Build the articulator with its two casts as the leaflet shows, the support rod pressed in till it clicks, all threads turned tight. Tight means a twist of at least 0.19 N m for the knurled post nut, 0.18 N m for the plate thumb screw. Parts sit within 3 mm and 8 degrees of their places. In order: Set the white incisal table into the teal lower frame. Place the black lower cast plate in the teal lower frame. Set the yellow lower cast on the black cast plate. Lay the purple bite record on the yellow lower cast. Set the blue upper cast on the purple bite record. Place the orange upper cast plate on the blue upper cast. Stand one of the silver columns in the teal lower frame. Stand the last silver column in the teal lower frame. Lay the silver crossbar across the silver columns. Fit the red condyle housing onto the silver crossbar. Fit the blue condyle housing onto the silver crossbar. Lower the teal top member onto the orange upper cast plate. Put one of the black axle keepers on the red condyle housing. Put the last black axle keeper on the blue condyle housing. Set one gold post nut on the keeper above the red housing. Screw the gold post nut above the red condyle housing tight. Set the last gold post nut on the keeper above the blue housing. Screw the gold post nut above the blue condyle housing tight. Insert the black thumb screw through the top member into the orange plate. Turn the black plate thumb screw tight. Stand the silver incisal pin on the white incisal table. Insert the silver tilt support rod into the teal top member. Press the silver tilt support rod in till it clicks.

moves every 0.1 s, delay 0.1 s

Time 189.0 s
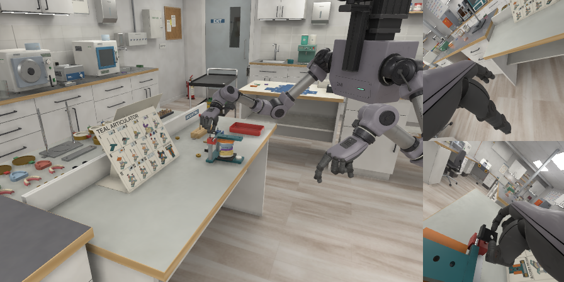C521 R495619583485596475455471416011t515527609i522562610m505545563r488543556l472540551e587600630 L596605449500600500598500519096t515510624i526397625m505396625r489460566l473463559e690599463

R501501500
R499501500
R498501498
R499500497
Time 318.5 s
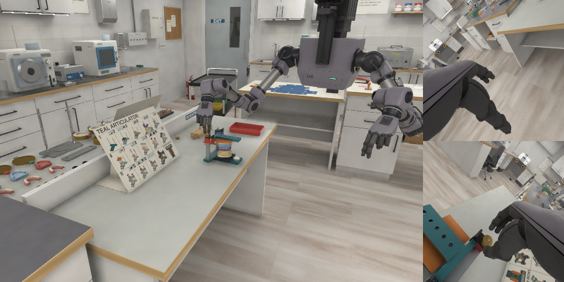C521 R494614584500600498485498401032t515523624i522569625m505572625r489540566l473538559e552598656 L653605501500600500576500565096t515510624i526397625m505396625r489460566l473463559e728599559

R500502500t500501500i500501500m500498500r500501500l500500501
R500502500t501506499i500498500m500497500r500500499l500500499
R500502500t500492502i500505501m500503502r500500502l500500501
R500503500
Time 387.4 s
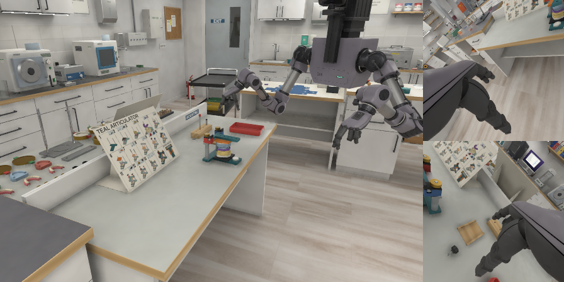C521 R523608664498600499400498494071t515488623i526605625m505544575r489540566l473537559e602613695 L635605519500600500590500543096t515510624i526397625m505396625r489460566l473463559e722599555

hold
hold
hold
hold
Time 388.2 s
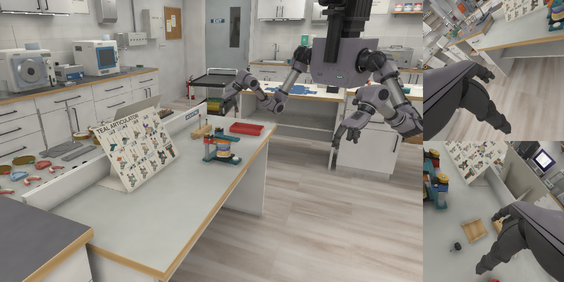C521 R521617659512599502404512475058t515495624i525594626m505544575r489540566l473537559e598612697 L635605518500600500590500543096t515510624i526397625m505396625r489460566l473463559e722599555

R495541486498474483500t500511500i499490500
R497542487495472481500t500511500i499489500
R499539490491474481500t500511500i499489500
R502535493487475481500t500511500i499490500
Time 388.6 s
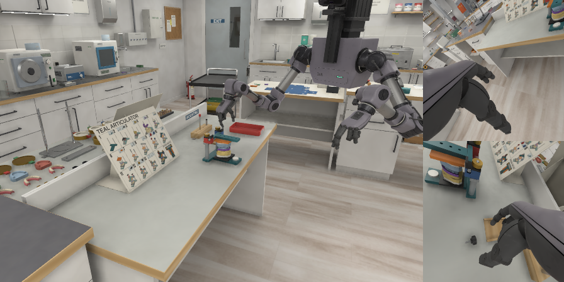C521 R521632654534594504423530444041t515507624i524582626m505544575r489540566l473537559e591608701 L635605519500600500590500543096t515510624i526397625m505396625r489460566l473463559e722599555

R504529496482477482500t500510500i500495500
R504521498479481483500t500501500i500497500
R503514500475485485500t500513498i499485497m500500498r500500498l500500499
R501509501474489488500t500498500i500499500m500500499r500500501l500500501
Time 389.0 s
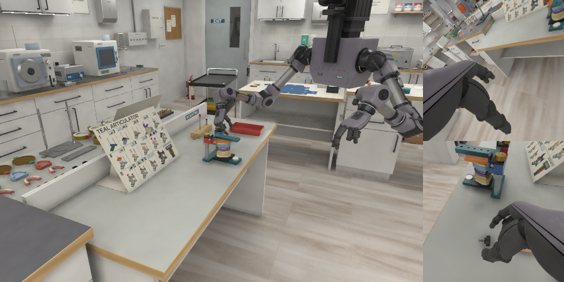C521 R524642653558580489453523415023t515519624i523570625m505544574r489540565l473537559e582601706 L635605519500600500590500543096t515510624i526397625m505396625r489460566l473463559e722599555

R500512502480494492500t499501500r500500501
R500517501488497496500t500497500m500500501r500500501l500500501
R500513500495499499500t500501500
Rt500501500
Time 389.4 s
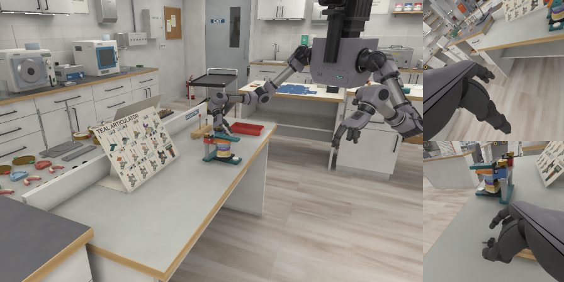C521 R524646653564574480458512410028t515517624i523576626m505544574r489540566l473537560e579598706 L635605518500600500590500543096t515510624i526397625m505396625r489460566l473463559e722599555

hold
hold
R500510500
R499518499500501499500
R500520498
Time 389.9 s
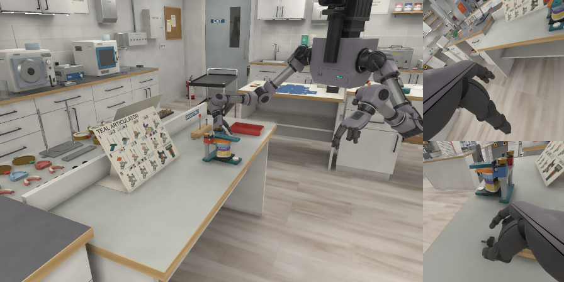C521 R524650653564574480457512410027t515517624i523576626m505544574r489540566l473537560e578597705 L635605519500600500590500543096t515510624i526397625m505396625r489460566l473463559e722599555

R500515499
R500510501
hold
hold
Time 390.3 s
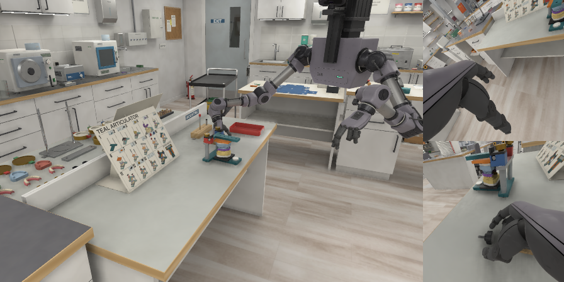C521 R524655653564574479457512410027t515517624i523576626m505544574r489540566l473537560e577597702 L635605519500600500590500543096t515510624i526397625m505396625r489460566l473463559e722599555

hold
Rt500502500i500498500
Rt500505500i500495500
Rt500508500i499492500
Rt500511500i499490500
Rt500511500i499489500
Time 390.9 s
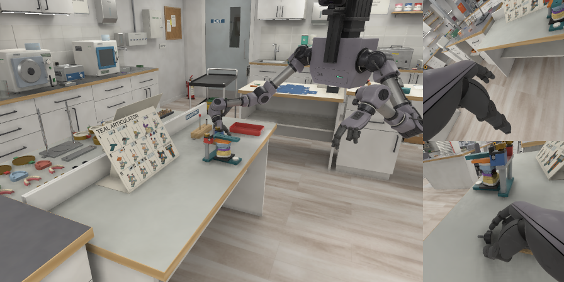C521 R524655653564574479457512410016t515525624i522568626m505544574r489540566l473537560e578597702 L635605519500600500590500543096t515510624i526397625m505396625r489460566l473463559e722599555

Rt500510500i500495500
Rt501501499i500497499
Rt501506498i499492497m500500498r500500498l500500498
Rt502511496i499486495m500500497r500500497
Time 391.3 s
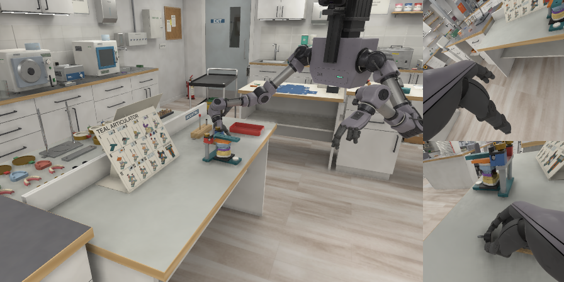C521 R524655653564574479457512410013t515527625i522565626m505544574r489540566l473537560e578597702 L635605519500600500590500543096t515510624i526397625m505396625r489460566l473463559e722599555

Rt502514496i499486495m500500497l500500497
Rt502515496i499486496m500500497r500500497
Rm500500497r500500497l500500498
Rm500500497l500500498
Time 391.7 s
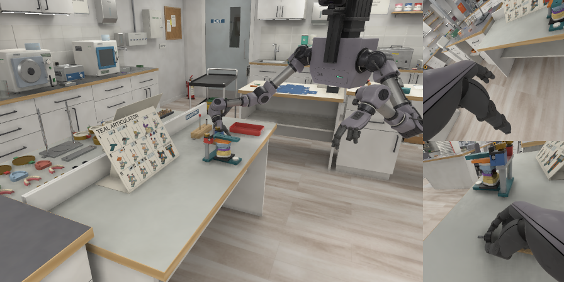C521 R524655653564574479457512410011t514528624i522564625m505544570r489540562l473537557e578597702 L635605519500600500590500543096t515510624i526397625m505396625r489460566l473463559e722599555

Rm500500497r500500497l500500498
hold
R500498500m500500497r500501497l500501498
R500488500
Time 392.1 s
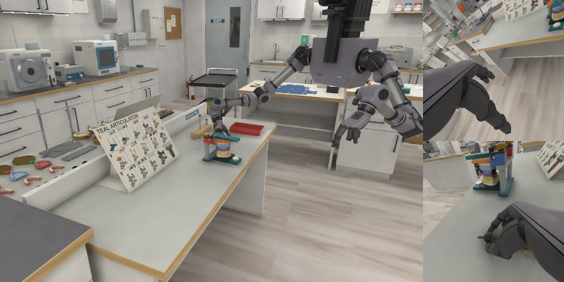C521 R524654652564574479457512410011t514528624i522564626m505544566r488540558l473538554e578597703 L635605519500600500590500543096t515510624i526397625m505396625r489460566l473463559e722599555

R500475500t504515496m500500497r500501498l500501498
R500462500
R500453500
R500448500m500501498r500501499l500501498
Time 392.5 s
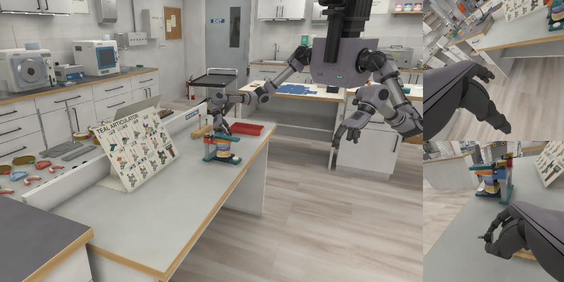C521 R523637652564574480457512411011t514528624i522564626m505544564r488541557l473539553e579598709 L635605519500600500590500543096t515510624i526397625m505396625r489460566l473463559e722599555

R500447500
R500447500
R500450500
R500458500
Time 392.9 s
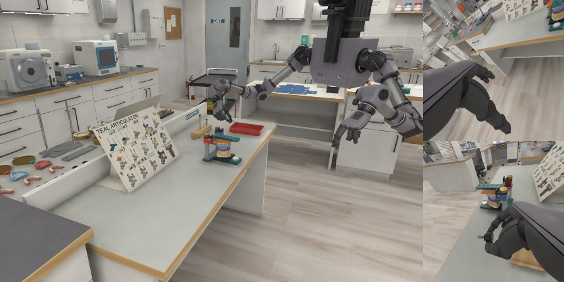C521 R524618652563575480457512411012t514528624i522564626m505545562r488542556l472540551e576594715 L635605519500600500590500543096t515510624i526397625m505396625r489460566l473463559e722599555

R500471500
R500484500
hold
hold
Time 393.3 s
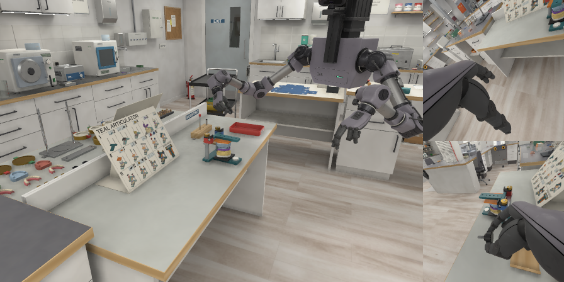C521 R524610653564574480457512411012t514528624i522564626m505545562r488542556l472540551e574591716 L635605519500600500590500543096t515510624i526397625m505396625r489460566l473463559e722599555

hold
hold
B500500501
B500500510
B500500527
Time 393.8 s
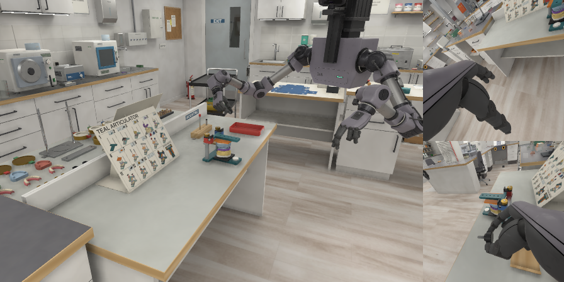C521 R524610651564574480458512410012t514528624i522564626m505545562r488542556l472540551e574591715 L636605518500600500590500544096t515510624i526397625m505396625r489460566l473463559e723599555

B500500546
B500500557
B499500564
B499500561
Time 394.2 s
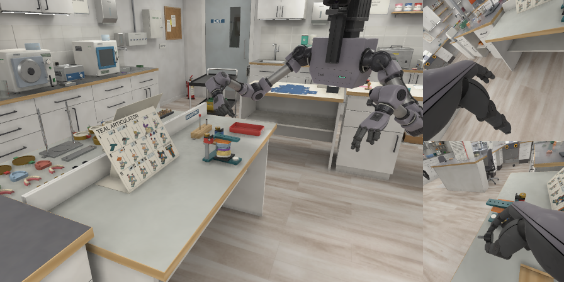C521 R528610624567574492475512404012t514528624i522564626m505545562r488542556l472540551e567591699 L662605513499600500581501559096t515510624i526397625m505396625r489460566l473463559e739599563

R500500500 B500500553
B500500537
B500500519
hold
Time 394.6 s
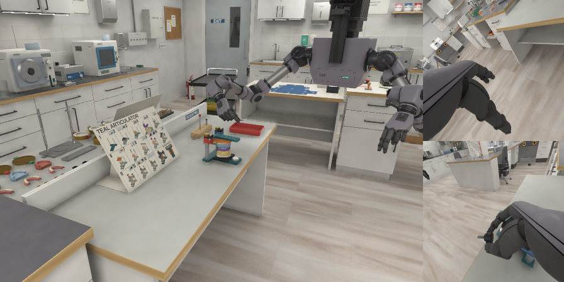C521 R532610610567574498484512402012t514528624i522564626m505545562r488542556l472540551e563591685 L676605512499600500575501566096t515510624i526397625m505396625r489460566l473463559e750599571

hold
hold
hold
hold
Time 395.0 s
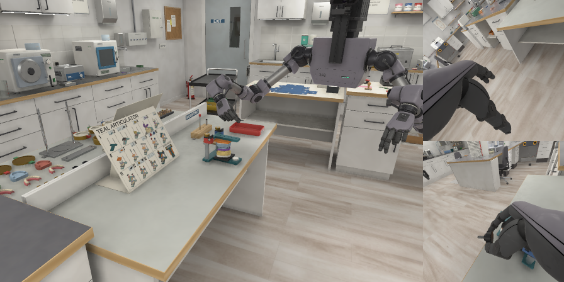C521 R532610611567574498483512402012t514528624i522564626m505545562r488542556l472540551e563591686 L676605512500600500575500566096t515510624i526397625m505396625r489460566l473463559e750599571

R498494495498501505500
R496490489496501511500
R493491481493501520500
R491495475490502527500
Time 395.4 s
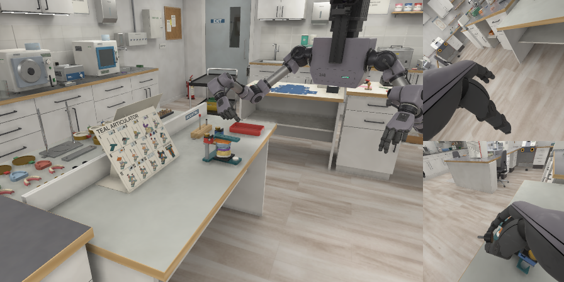C521 R529607606555583493481504402012t514528624i522564626m505545562r488542556l472540551e564592685 L676605512500600500575500566096t515510624i526397625m505396625r489460566l473463559e750599571

R490498475489502531500
R489499478490501532500
R488499480491501534500
R489500483492501534500t505514496i499486495r500501500l500501500
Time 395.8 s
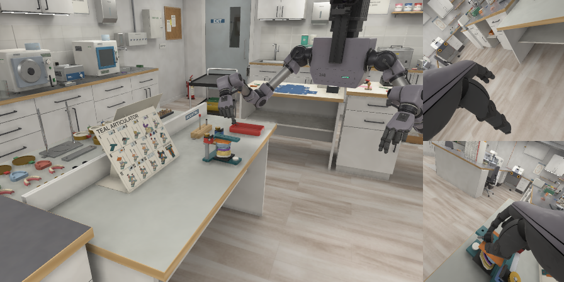C521 R523607596512597478483480403012t514528624i522564626m505545562r488542556l472540551e571599682 L676605512500600500575500566096t515510624i526397625m505396625r489460566l473463559e750599571

R490501487492501534500
R491502490493501534500
R492503493495501534500
R494504496496501534500
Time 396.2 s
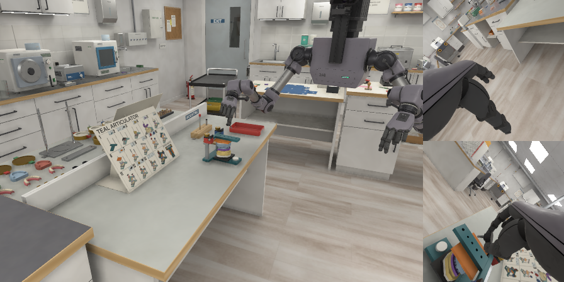C521 R517607590460586468498464407012t516527624i522564625m505545562r488543556l472540551e583608681 L676605512500600500575500566096t515510624i526397625m505396625r489460566l473463559e750599571

R496506499496502533500t502515496
R498511501497502530500
R499518501498502521500
R500524501499501511500
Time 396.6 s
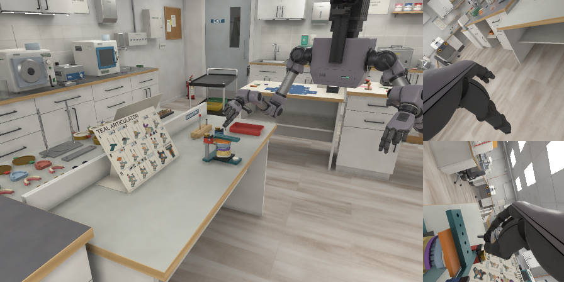C521 R515611591432565466509462408012t516527624i522564625m505545562r488543556l472540551e597615682 L676605512500600500575500566096t515510624i526397625m505396625r489460566l473463559e750599571

R500517501
R500508500500500501500
hold
R500500500
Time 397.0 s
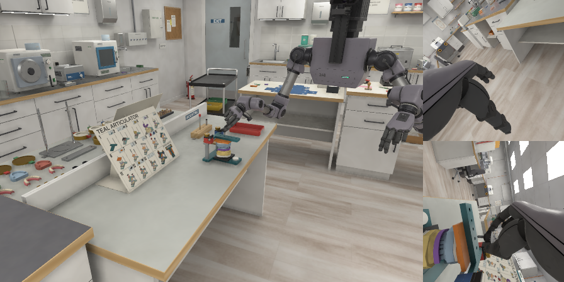C521 R515615591430563466510462408012t516527624i522564625m505545562r488543556l472540551e600616683 L676605512500600500575500566096t515510624i526397625m505396625r489460566l473463559e750599571

hold
hold
R499502500
R499503501
R499503501
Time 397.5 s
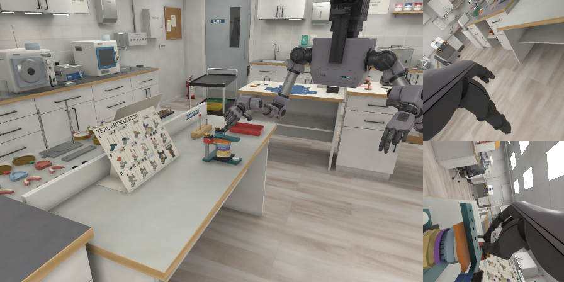C521 R514616591430563466510462408012t516527624i522564625m505545562r488543556l472540551e600616683 L676605512500600500575500566096t515510624i526397625m505396625r489460566l473463559e750599571

R500502501
R500502502
R500501503501500501500
R500501501502500501500
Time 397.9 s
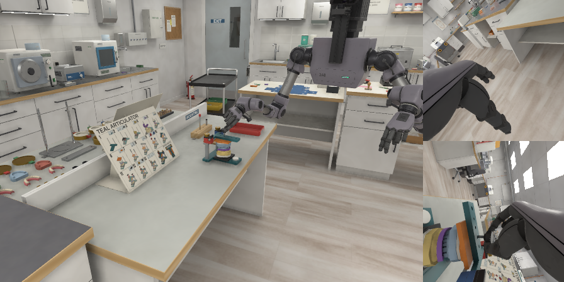C521 R514617592429563467510462408012t516527624i522564625m505545562r488543556l472540551e600616684 L676605512500600500575500566096t515510624i526397625m505396625r489460566l473463559e750599571

R500501499504500500500t502515496
R500501497508500500500
R500501495512500501500
R501502493515500502500
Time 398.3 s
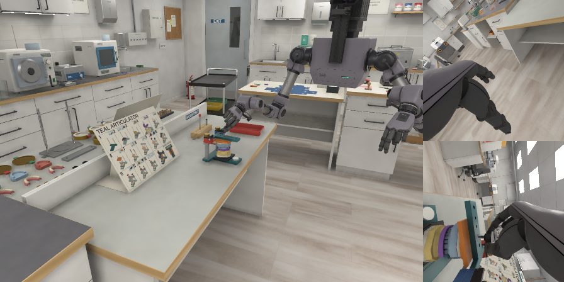C521 R514617591429565473511472405012t515527624i522564625m505545562r488543556l472540551e600616679 L676605512500600500575500566096t515510624i526397625m505396625r489460566l473463559e750599571

R501503493516500502500
R501501495511500501500
hold
hold
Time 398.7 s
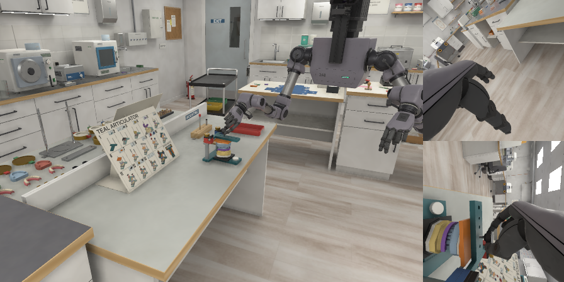C521 R515618589428567483511487401012t515527624i522564625m505545562r488543556l472540551e601615671 L676605512500600500575500566096t515510624i526397625m505396625r489460566l473463559e750599571

hold
R500504499
R500508499501500499500
R500507500
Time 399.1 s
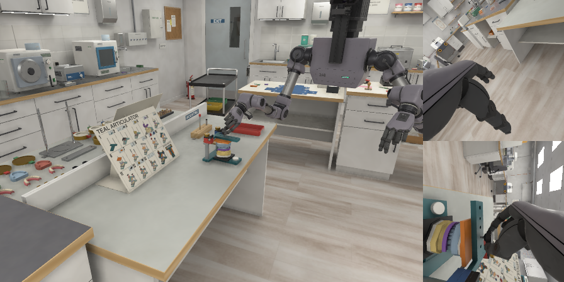C521 R515620589428568484511488401012t515527624i522564625m505545562r488543556l472540551e601615671 L676605512500600500575500566096t515510624i526397625m505396625r489460566l473463559e750599571

R500502500
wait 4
Rt501507498i499493498
Rt501500500i500499500
Rt500499500i500501500
hold
Rt500499500i500501500
Ri500501500
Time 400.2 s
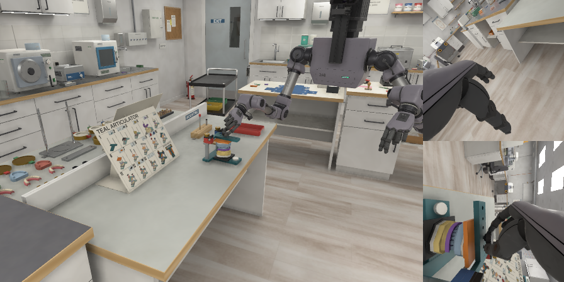C521 R515620589428568484511488401016t515525624i522566625m505545562r488543556l472540551e601615671 L676605512500600500575500566096t515510624i526397625m505396625r489460566l473463559e750599571

Rt500495500i500505500m500500501
Rt501495500i501507500m500499505r500498504l500499504
Rm500499506r500497506
Rt500498500m500500506r500498508l500499504
Rm500500506l500499504
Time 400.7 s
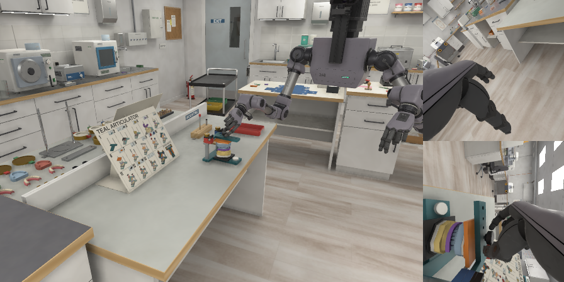C521 R515620589428568484511488401023t515520624i523573625m505544568r489540562l472539555e601615671 L676605512500600500575500566096t515510624i526397625m505396625r489460566l473463559e750599571

Rm500500505r500500504l500499504
R500495500m500499504l500499504
R500487500l500499502
R500481500r500500501
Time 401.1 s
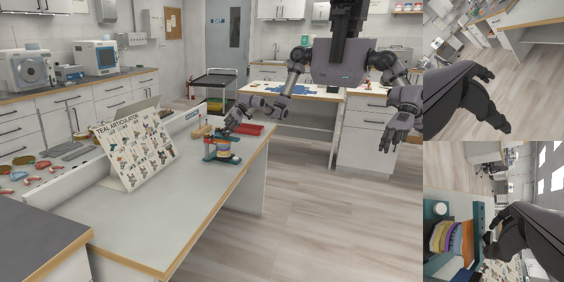C521 R515618589428568484511488401023t515520624i523573625m505543573r489540565l473538559e600615670 L676605512500600500575500566096t515510624i526397625m505396625r489460566l473463559e750599571

R500479500m500500501
R500485500
R499493500
hold
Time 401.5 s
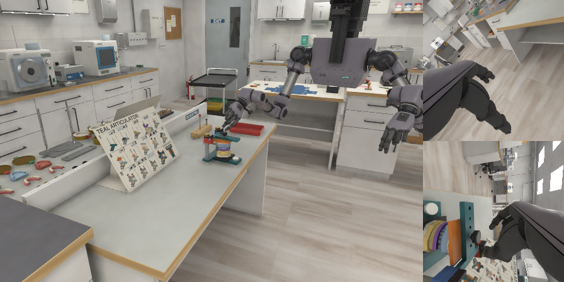C521 R515611589428568484511488401023t515520624i523573625m505543574r489540566l473538559e598614669 L676605512500600500575500566096t515510624i526397625m505396625r489460566l473463559e750599571

R500500500
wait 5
Ri500502501m500500501
Rt500493501i501510502m500501511
Rt500481502i502520502m500514534
Rt500473499i503527498m500544547
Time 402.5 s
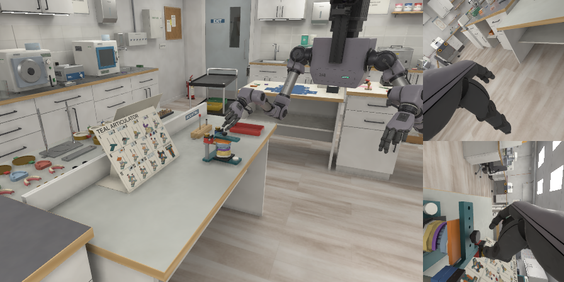C521 R515611589428568484511488401030t515516625i523579627m505543581r489540566l473538559e599614669 L676605512500600500575500566096t515510624i526397625m505396625r489460566l473463559e750599571

Rt500475497i502521497m500558538
Ri501513497m500548518
Rm500527502
hold
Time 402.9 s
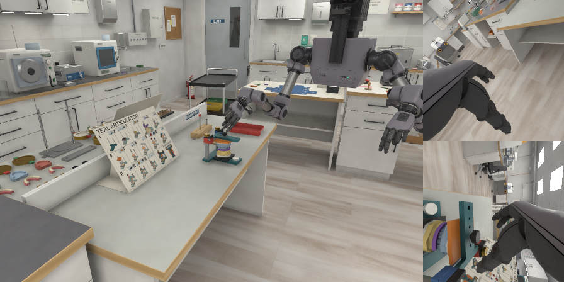C521 R515611589428568484511488401096t515488623i526605624m505603626r489540566l473538559e599614669 L676605512500600500575500566096t515510624i526397625m505396625r489460566l473463559e750599571

hold
Rm500501500
R499499500501500499500t500508502i500498501m500497501
R497494497503498496500t500511501i499495501m500493500
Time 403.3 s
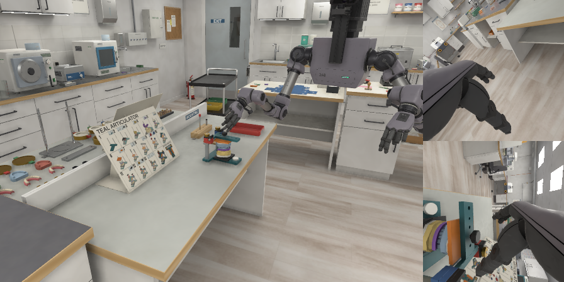C521 R515611589429568484511489401096t515489623i526605624m505606625r489540566l473538559e598614669 L676605512500600500575500566096t515510624i526397625m505396625r489460566l473463559e750599571

R493490493507495492500t500514501i499491501m500490500
R488492489513491486500t500512500i499490500m500489500
R487496488517487481500t500511500i499490500m500489500
R489497491517485478500t500511500i499490500m500489500
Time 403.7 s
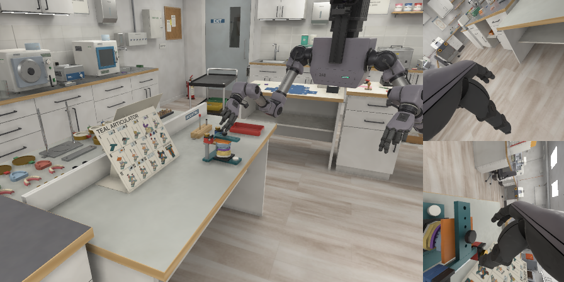C521 R511609585444582489522502402073t515505624i525593625m505593625r489540566l473538559e585604660 L676605512500600500575501566096t515510624i526397625m505396625r489460566l473463559e750599571

R494497497516483476500t500512500i499490500m500489500
R498497502514481475500t500505500i499489500m500489500
R502498507510480475500t500504500i499489500m500489500
R506499510506480476500t500502500i500495500m500495500
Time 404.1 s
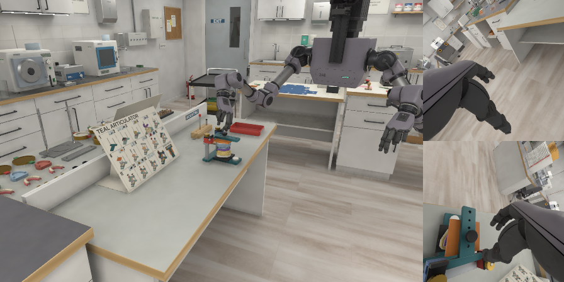C521 R511609586477597497550509414050t515514624i523580626m505579625r489540566l473538559e569585651 L676605512500600500575501566096t515510624i526397625m505396625r489460566l473463559e750599571

R507503511504482479500t500503500i500495500m500496500
R505511508502488485500t500503500
R504517505501494491500i500497500m500497500r500500499
Rt500499500i500499500m500499500r500499500
